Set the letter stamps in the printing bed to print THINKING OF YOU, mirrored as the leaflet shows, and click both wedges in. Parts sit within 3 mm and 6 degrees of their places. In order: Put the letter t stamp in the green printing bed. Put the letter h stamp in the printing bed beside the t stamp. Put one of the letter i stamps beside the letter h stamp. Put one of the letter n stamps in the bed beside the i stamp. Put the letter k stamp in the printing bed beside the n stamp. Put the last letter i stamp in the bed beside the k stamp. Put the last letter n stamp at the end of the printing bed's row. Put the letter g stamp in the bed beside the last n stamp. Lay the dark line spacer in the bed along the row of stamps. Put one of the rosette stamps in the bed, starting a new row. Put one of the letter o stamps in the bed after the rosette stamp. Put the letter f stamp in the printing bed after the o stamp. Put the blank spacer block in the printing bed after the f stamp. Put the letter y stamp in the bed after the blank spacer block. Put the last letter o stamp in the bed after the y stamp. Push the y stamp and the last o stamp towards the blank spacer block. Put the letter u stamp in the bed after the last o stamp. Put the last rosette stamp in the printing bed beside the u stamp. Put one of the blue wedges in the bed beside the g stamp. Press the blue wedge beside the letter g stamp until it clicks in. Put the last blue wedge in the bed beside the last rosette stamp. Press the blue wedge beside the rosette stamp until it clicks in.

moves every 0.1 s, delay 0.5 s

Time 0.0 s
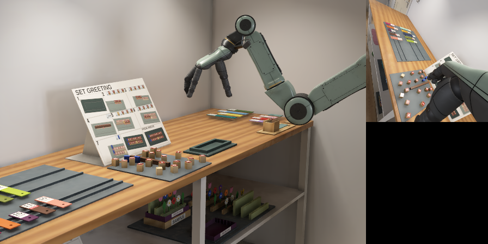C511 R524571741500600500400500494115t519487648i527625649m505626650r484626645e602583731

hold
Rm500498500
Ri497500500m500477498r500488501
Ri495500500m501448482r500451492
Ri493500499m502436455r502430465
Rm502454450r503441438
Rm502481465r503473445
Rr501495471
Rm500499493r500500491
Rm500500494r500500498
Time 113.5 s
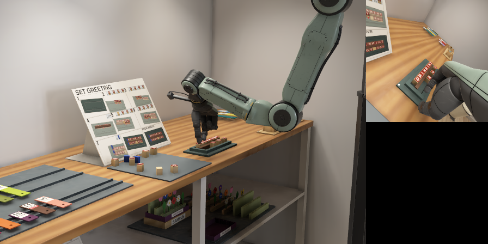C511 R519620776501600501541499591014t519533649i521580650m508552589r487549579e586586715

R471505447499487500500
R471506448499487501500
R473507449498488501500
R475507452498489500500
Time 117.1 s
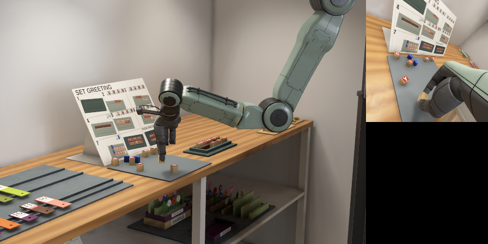C511 R485620718500600500493500600005t520538648i522573650m508552580r487549571e574582698

R528501553501515499500
R529502553501514499500
R529504553501514499500
R528506552501515500500
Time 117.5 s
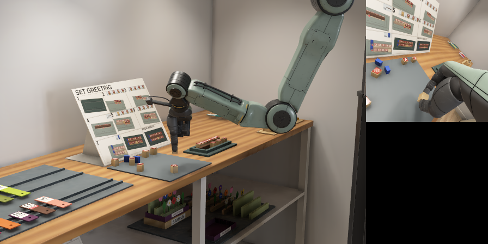C511 R497617739499600500513501599006t520538649i522572650m508553579r487550569e580585704

R527508550501514500500
R525508547501513500500
R520508538501511499500
R514506528501508499500
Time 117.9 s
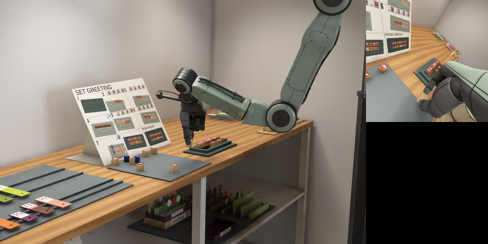C511 R510617762500600500534500594006t520537649i522572650m508553579r487550569e583585711

R507503514
R502501504
hold
hold
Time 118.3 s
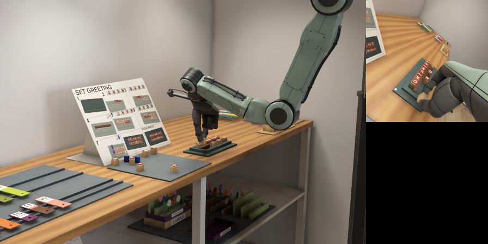C511 R522620784499600499554501584005t520538649i522572650m508553579r487550569e584585719

R499502501497501495500
R498505503494502490500
R497508504493501489500
R496510504494500490500t501506498i500496499m500501499r500501500
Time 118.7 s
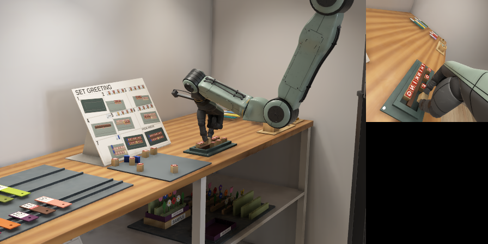C511 R527622792500600500559500580005t520538648i522572650m508553579r487550569e584584722

R498507502496500494500
R500504500
R499502501
R498501501501500502500
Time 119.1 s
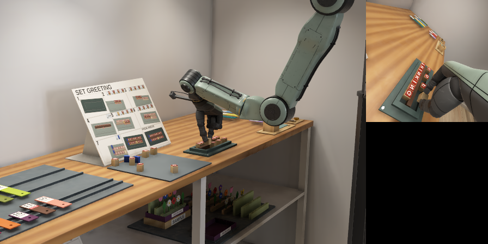C511 R527623792507600495561499580005t520538648i522572650m508553579r487550569e580582724

R500503499505500508500
R504505497509500513500
R506505496507500511500
R504504497504500507500t501504499i501496499
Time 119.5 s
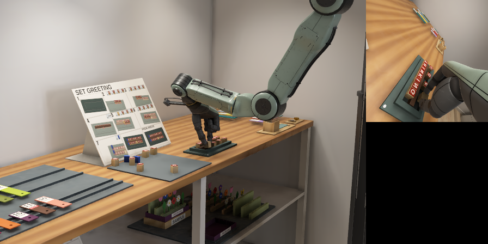C511 R526626793517598489561499579005t520539648i521572650m508554578r487551569e574579728

R501503500t500501500i500499500
R500503501t499500500i500501500
Rt500499500
Ri500501500
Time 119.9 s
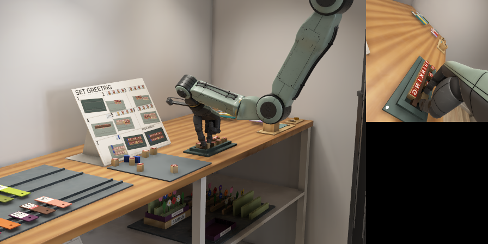C511 R526628793507600496561499579005t520539648i521573650m508554578r487551569e580583724

Rt501499500
Rt500498500i499502500
hold
Ri500502500m500500501r500500501
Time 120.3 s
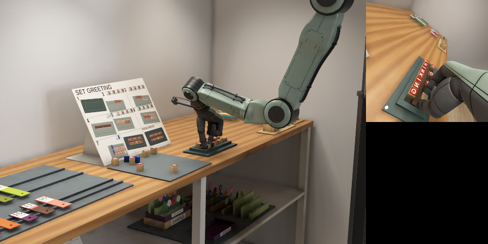C511 R526629792500600500561500579007t520537648i521574650m508554578r487551569e584584722

Ri500502500m500500502r500498505
R500500499m500497506r500498507
Rm500499505r500498507
Rr500499505
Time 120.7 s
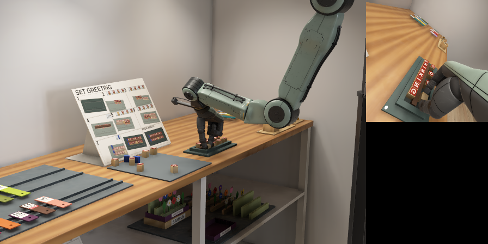C511 R527629792500600500561500579009t520536648i521575650m508554578r487551569e584584722

R500498500m500500503
R500495500m500500503r500500502
R500492500
R500490500m499500503
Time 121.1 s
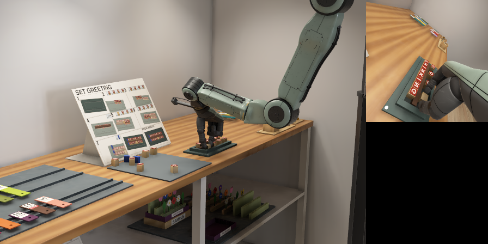C511 R527629792500600500561500579011t520535648i521578650m508553580r487549574e584584722

R497490495
R491494486m500500503
R487498480m500501502
R486501479500500500500
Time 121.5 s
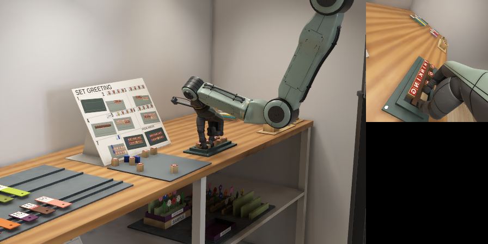C511 R527628792500600500561500579011t520535648i521578650m508552585r487548579e584584722

R489505483
R494510492
R499511499
R501507502
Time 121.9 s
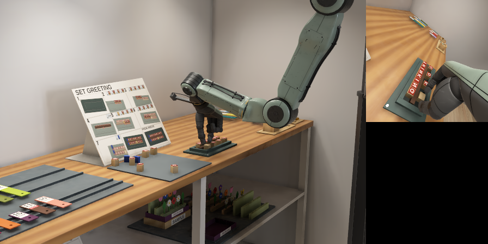C511 R525625789500600500561500579011t520535648i521578650m508552588r487548580e583584721

R504503505
R507501510
R509500513
R509499514
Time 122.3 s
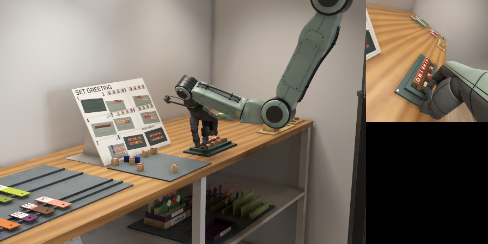C511 R520627783501600500561500579011t520535648i521578650m508552589r487548580e581584719

R509500514
R509500514
R509500514
R508500514
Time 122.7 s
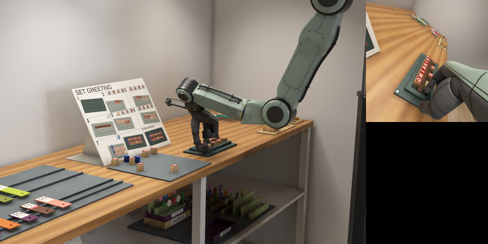C511 R522629785500600500561500579011t520535648i521578650m508552590r487548580e582584720

R509500514
R509500513
R507500511
R505500508
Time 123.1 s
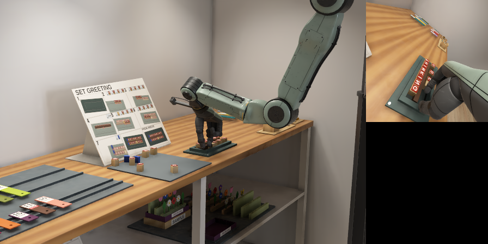C511 R526629791500600499561500579011t520535648i521578650m508552590r487548580e584584722

R502499504
R500497500
hold
hold
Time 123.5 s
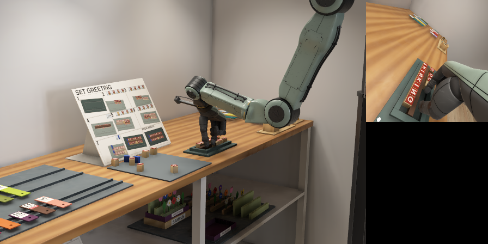C511 R530629797500600499561500579011t520535648i521578650m508552590r487548580e585584723

hold
R500497500
R500493500
R500490500
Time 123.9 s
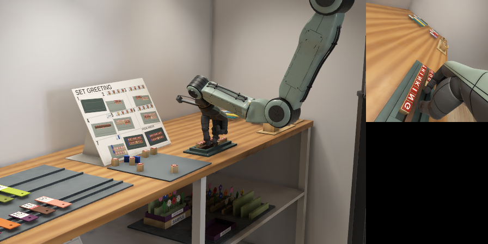C511 R531628799500600500561500579011t520535648i521578650m508552590r487548580e585584724

R499490498t499498501i499502500
R493493490500499500500
R485497481500498500500t500498500
R475498470500496500500
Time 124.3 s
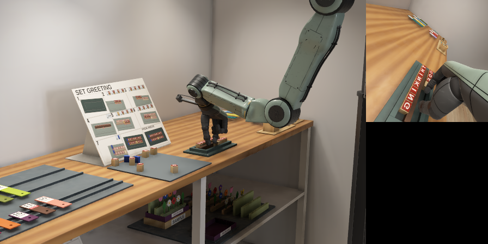C511 R531627799500600500561500579011t520535648i521578650m508552590r487548580e585584724

R468498461500495500500
R465498456500495500500
R463498454499495500500
R463498454499495500500
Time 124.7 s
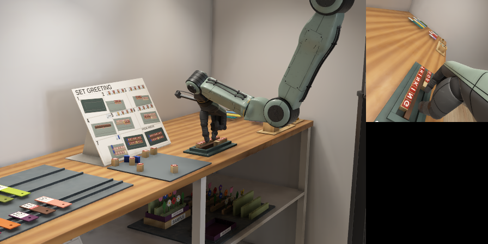C511 R529624796500600500560500580014t519533649i520579650m508553590r487548580e585584724

R463499454499494500500
R462500454499494500500
R463500454499495501500
R463500454499495501500
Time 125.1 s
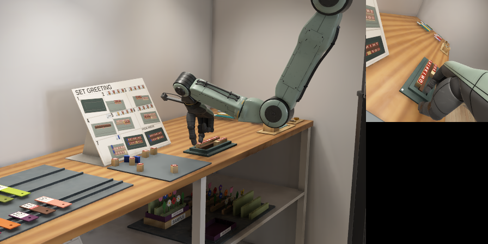C511 R514623779500600501554499584015t520532649i520579650m508553590r487548580e580583719

R463500454499494500500
R463501454499494500500
R463502454499495501500
R464502455499495501500
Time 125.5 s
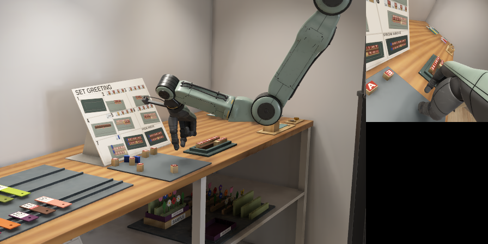C511 R497622759501600501547499588015t520532649i520579650m508553590r487548580e571580713

R467501459499495501500
R473501467499496501500
R481501477499497501500
R490500489
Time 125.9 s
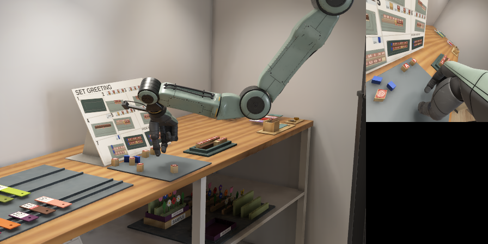C511 R480623739501600501539499592015t520532649i520579650m508553590r487548580e559574706

hold
R500499500
hold
R500501501
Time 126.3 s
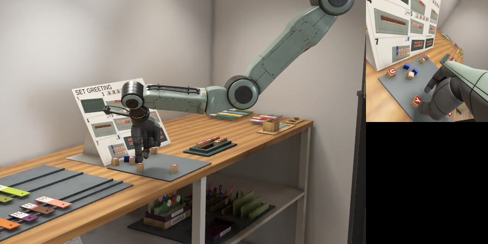C511 R466624723500600500533499594015t520532649i520579650m508553590r487548580e547564699

R501504504
R502507506
R501509504
R500510501
